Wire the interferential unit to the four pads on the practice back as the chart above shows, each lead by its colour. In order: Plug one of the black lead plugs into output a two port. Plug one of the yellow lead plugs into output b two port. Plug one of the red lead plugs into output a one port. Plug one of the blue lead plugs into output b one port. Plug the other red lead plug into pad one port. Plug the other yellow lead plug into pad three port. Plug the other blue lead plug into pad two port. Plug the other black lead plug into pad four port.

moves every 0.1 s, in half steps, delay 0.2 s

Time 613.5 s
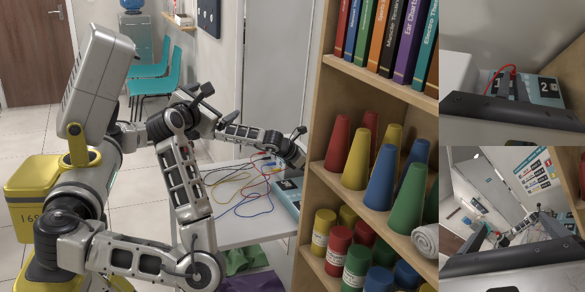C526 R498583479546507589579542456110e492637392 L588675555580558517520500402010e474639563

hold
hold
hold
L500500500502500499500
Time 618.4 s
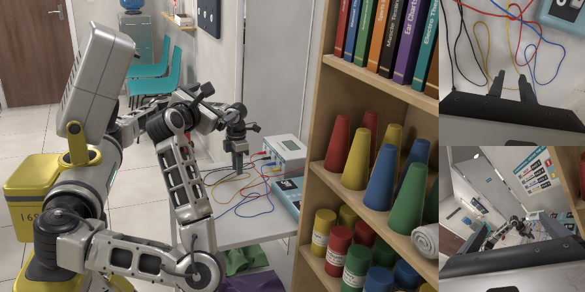C526 R498583479546507589579542456110e492637392 L513677554501600496533496406030e448631585

L411502502488496538500
L412500503488496538500
L411500502487496539500
L413502500488496538500
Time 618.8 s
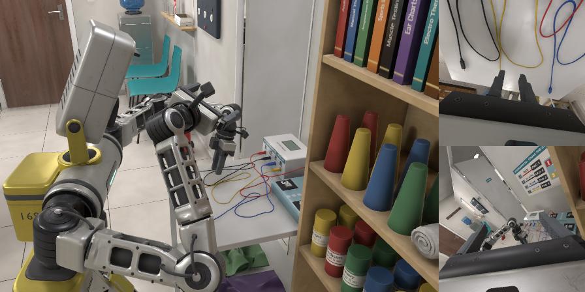C526 R498583479546507589579542456110e492637392 L494677554474596487536497407030e442630588

L417508496491498534500
L424514491491498527500
L442520487493498516500
L463524486
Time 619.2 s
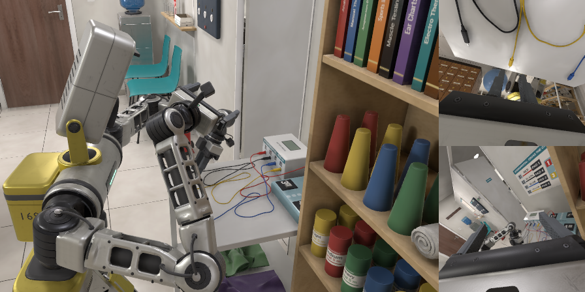C526 R498583479546507589579542456110e492636392 L476679553451585479539500408030e436632590

L478520488
L486514492501500502500
hold
L497504499
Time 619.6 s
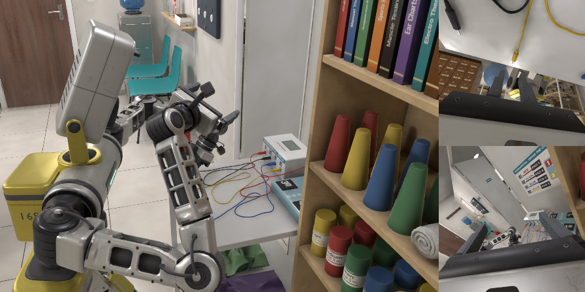C526 R498583479546507589579542456110e492636392 L468683551448582477539500408030e431632591

L499502498
hold
hold
hold
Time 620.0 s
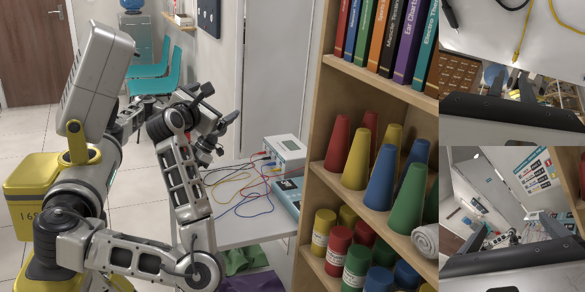C526 R498583479546507589579542456110e492636392 L468684550447582478539500408030e431632591

L501514502
L503530501
L502542499500502500500
L500546500
L500540500
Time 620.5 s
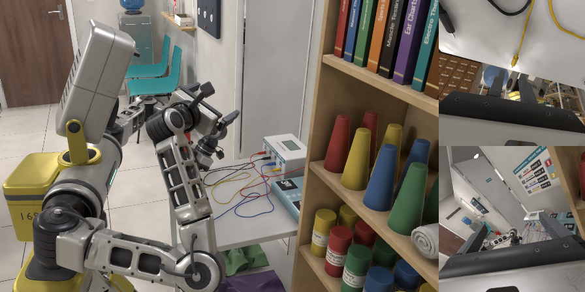C526 R498583479546507589579542456110e492636392 L468688550447582478539500408030e431633591

L501530502
L500516500
L500508500
hold
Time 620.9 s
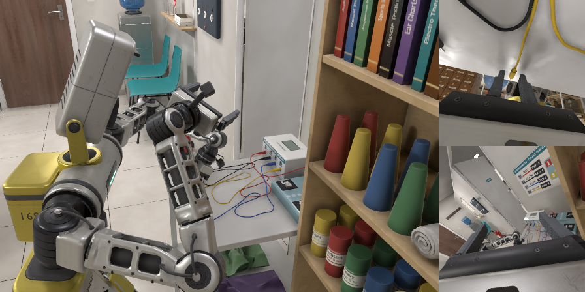C526 R498583479546507589579542456110e492636392 L468696551447582478539500408030e432635591

hold
L500500500500500500470
hold
hold
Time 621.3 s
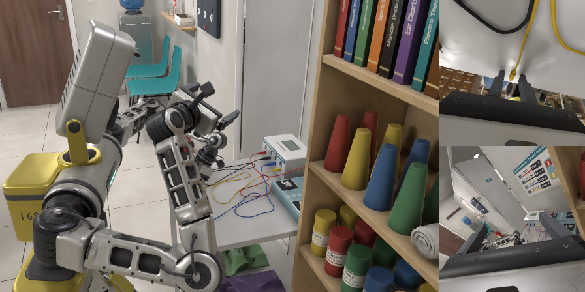C526 R498583479546507589579542456110e492636392 L468696551447582478539500408028e432635591

hold
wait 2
L504484500501502494500
L512466500503502489500
L523448500503504482500
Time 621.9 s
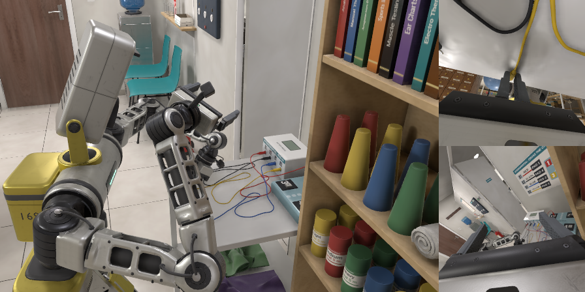C526 R498583479546507589579542456110e492636392 L468696550447582478538500408010e432635591

L535438499505504473500
L551446499506506468500
L564464497506506465500
L578480496508508464500
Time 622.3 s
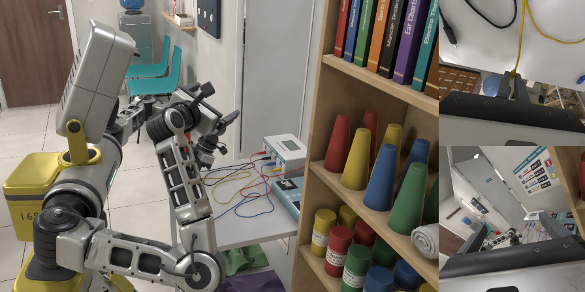C526 R498583479546507589579542456110e492636392 L474685550461590482536497407010e431632591

Re501500502 L582490496510508463500e525492494
L582494496507506462500
L583492497507506462500
L582492496507506462500
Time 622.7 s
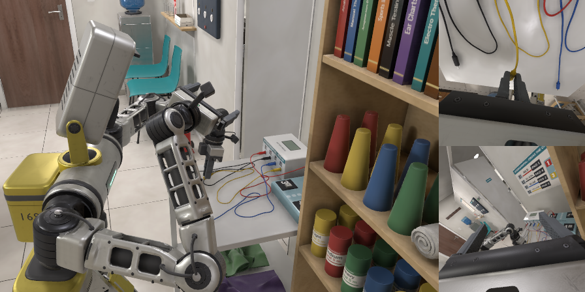C526 R498583479546507589579542456110e492637392 L490681550485598490529494404010e435631590

L584492494509508461500
L582492496509508461500
L582490496506506461500
L582490496506506461500
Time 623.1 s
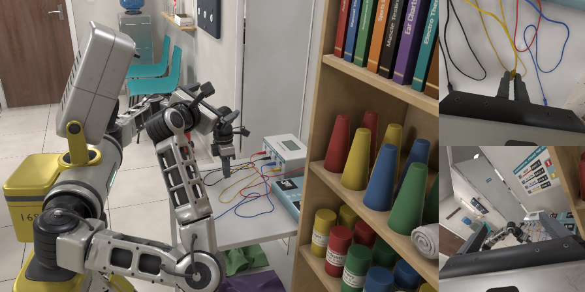C526 R498583479546507589579542456110e492636392 L508679549512599496522493403010e440631589

L582490496509508461500
L582488496509508461500e517498494
L582486496507506462500
L581486494507506462500
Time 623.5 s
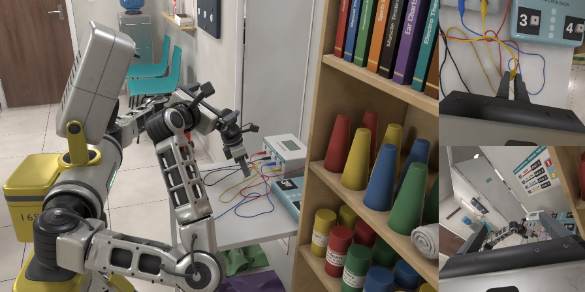C526 R498583479546507589579542456110e492637392 L526677548539592500515493401010e443632587

L579488495507506462500
L579488495509506461500
L577488494507508462500
L571490496506506465500
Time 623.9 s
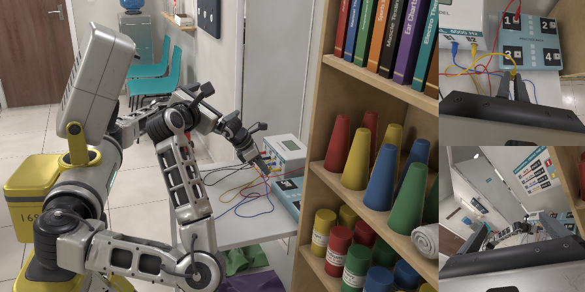C526 R498583479546507589579542456110e492637392 L544673547563578502509496400010e448633585

L559496496505504471500
L542510495503504479500
L524524497503502486500
L510526501
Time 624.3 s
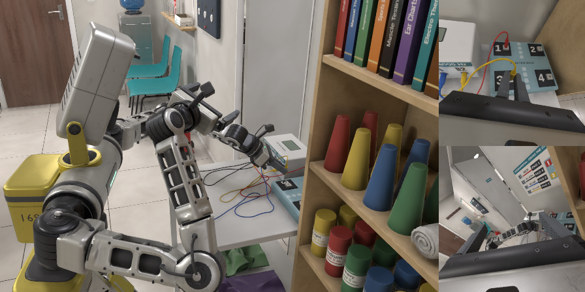C526 R498583479546507589579542456110e492637392 L558672546579561502504499400010e452636583

L503518501
L500510500
L500506500
hold
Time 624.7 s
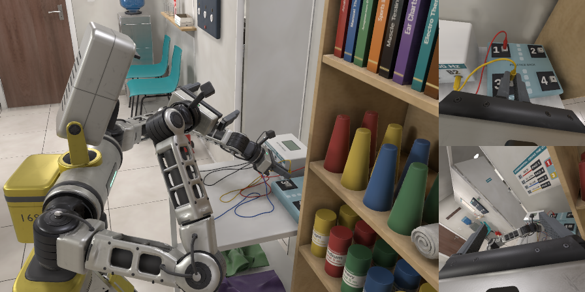C526 R498583479546507589579542456110e492637392 L560676546582557503503500400010e453639582

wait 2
L500502500
L500508500
L500512500
L500512500
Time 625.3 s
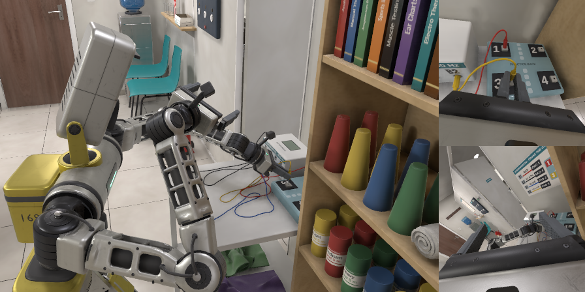C526 R498583479546507589579542456110e492637392 L560677546582558503503500400010e454640581

L500510500
L500510500
L498512501
L500516500
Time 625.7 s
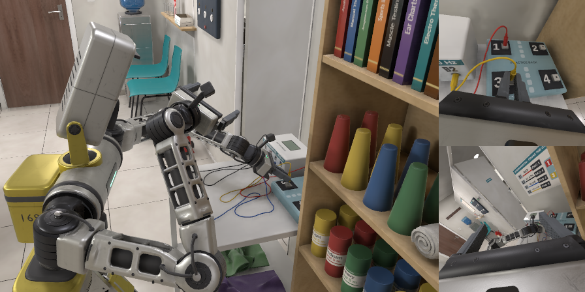C526 R498583479546507589579542456110e492637392 L560679546582558503503500400011e454641581

L500518500
L500520500
L498520501
L498524501
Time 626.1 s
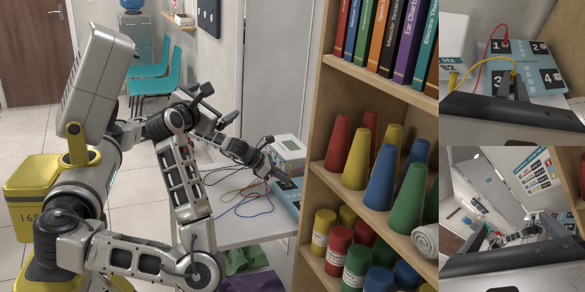C526 R498583479546507589579542456110e492637392 L560681546582557503503500400011e454641581

L498528501
L500532500
L500536500e507498496
L498532501e505498497
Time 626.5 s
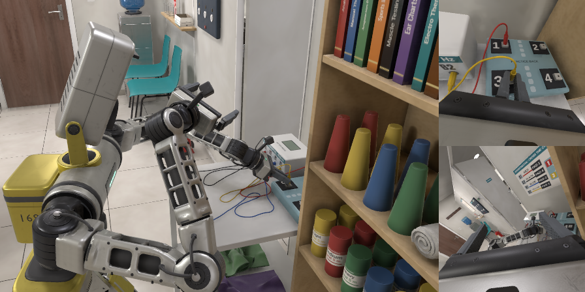C526 R498583479546507589579542456110e492637392 L560681546583555503503500400011e453642581

L498534501e501506497
hold
hold
hold
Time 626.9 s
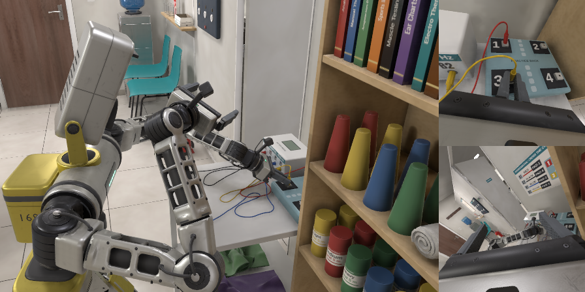C526 R498583479546507589579542456110e492637392 L560682546584555503503500400011e453642581

L498518501
L498506501501500509516
L497504499500500507500
L501496497
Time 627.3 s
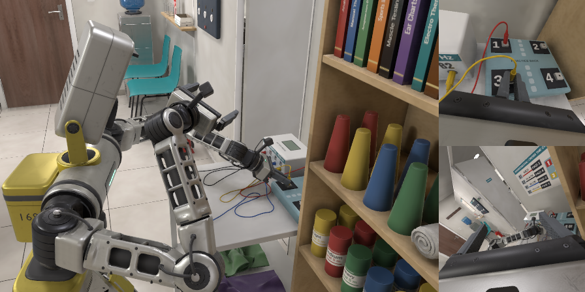C526 R498583479546507589579542456110e492637392 L560682546583555503503500400011e453642581

hold
L498498501
L488490500
L473476498
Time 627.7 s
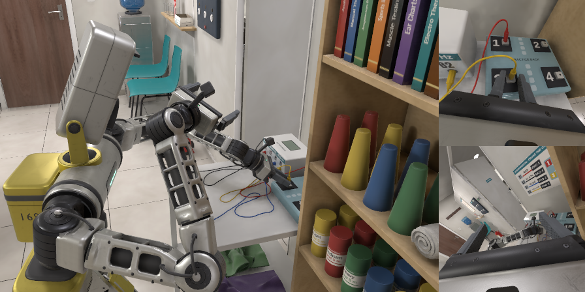C526 R498583479546507589579542456110e492636392 L560683546582558503503500400026e454641581

L451462498499500503500
L435456494497498507500
L434468485492492517500
L438488477487488527504
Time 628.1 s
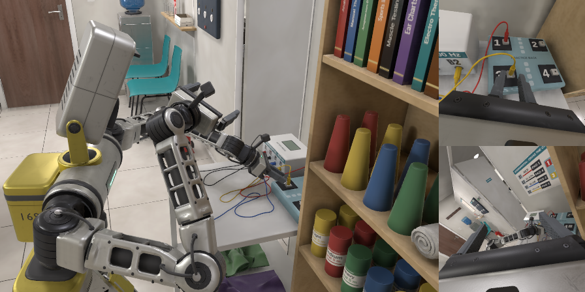C526 R498583479546507589579542456110e492636392 L554678545581558503503500400026e449639584

L447500472485486533500
L451506472484484534500e516482495
L456508471484484534500e519482493
L456508471484486534500e521492489
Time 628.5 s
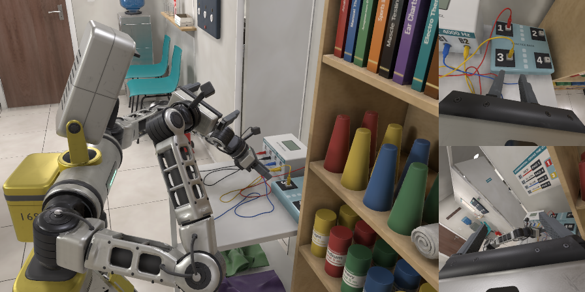C526 R498583479546507589579542456110e492637392 L541674541570571503511493401030e447636586

L456508471484486534500
L456508471486486535500
L458506470485486533500
L455506469485486533500
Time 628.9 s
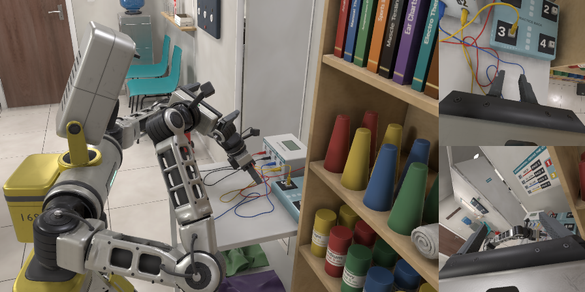C526 R498583479546507589579542456110e492637392 L531675535550586500525485404030e450634584

L454506472485486533500
L456504471485486533500
L456504468484486534500
L455504469484486534500
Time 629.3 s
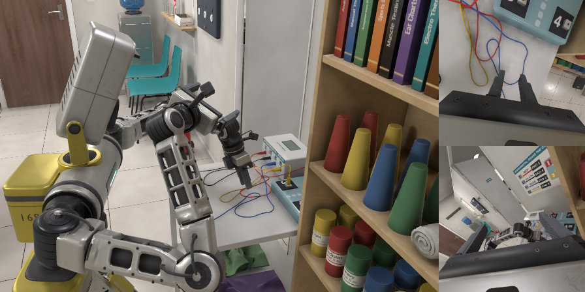C526 R498583479546507589579542456110e492637392 L521677529528596494539483410030e454633582

L455504469485486533500
L455502469485486533500
L455502469485486533500
L455502469485486533500
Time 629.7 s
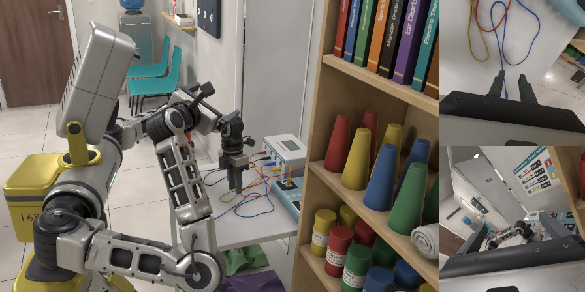C526 R498583479546507589579542456110e492637392 L512677522505599484552484416030e457634580

L456500468485486533500
L456500468485484533500
L456500468485484533500
L456502468484486531500e497504502
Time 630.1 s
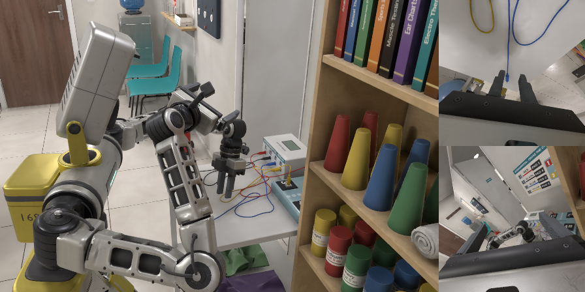C526 R498583479546507589579542456110e492637392 L502677515484595473564489424030e459635579

L456508464485488528500e497506502
L458514463489490524500e497516499
L466522465492494514500
L477524472
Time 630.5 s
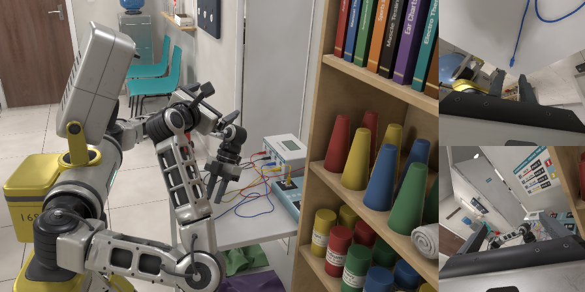C526 R498583479546507589579542456110e492637392 L493678508467585460574497433030e458637579

L486520478
L491514486
L496508493
hold
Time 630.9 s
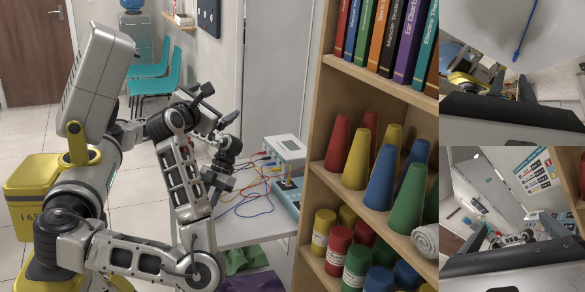C526 R498583479546507589579542456110e492637392 L487683501463582456576500435030e458640578

hold
hold
L500514500500502500500
L503530501
L503544501500504500500
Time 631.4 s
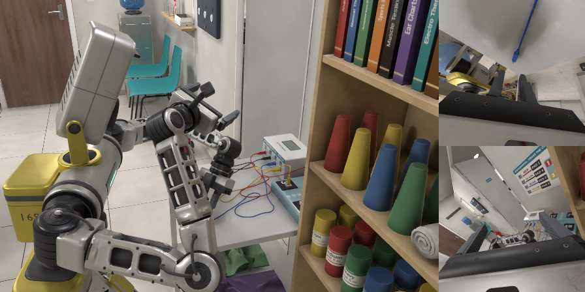C526 R498583479546507589579542456110e492637392 L487684500463582456576500435030e459641578

L501546502
L500540500
L500530500
L500518500
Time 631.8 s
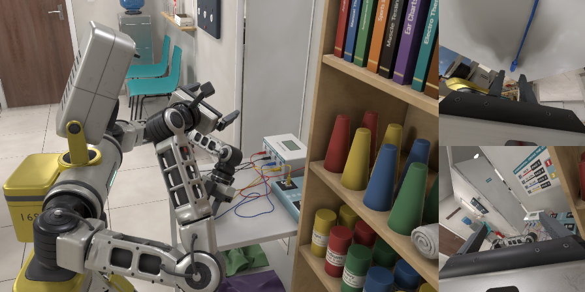C526 R498583479546507589579542456110e492637392 L487692501461582457574500433030e459644577

hold
hold
L500500500500500500470
hold
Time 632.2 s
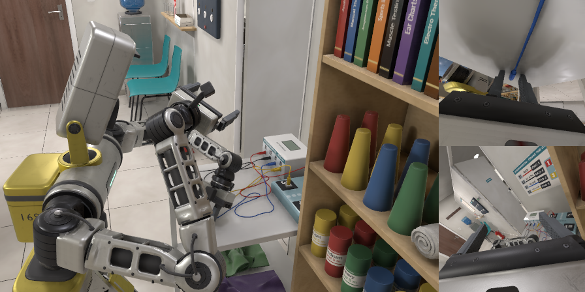C526 R498583479546507589579542456110e492637392 L487696501462582457574500433030e459646577

hold
hold
hold
hold
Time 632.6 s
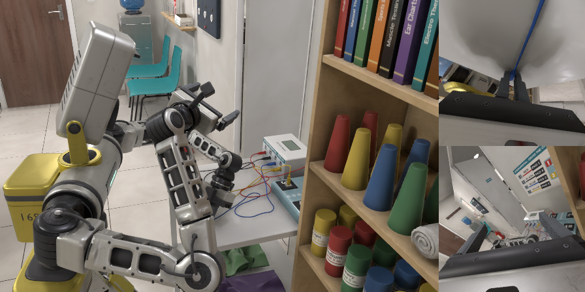C526 R498583479546507589579542456110e492637392 L487696501462582457574500433011e459646577

L506484501502502496500
L512468504505504490500
L520448506508508483500
L533438508509510477500
L552446512513512473500
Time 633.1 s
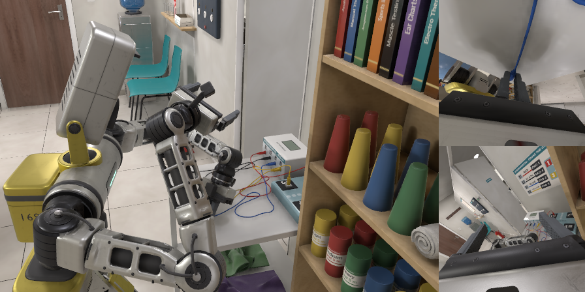C526 R498583479546507589579542456110e492637392 L489692501465585460573498431011e459644577

L569464516514514470500
L582480517516514469500
L589490517515514467500
L591494521515514467500
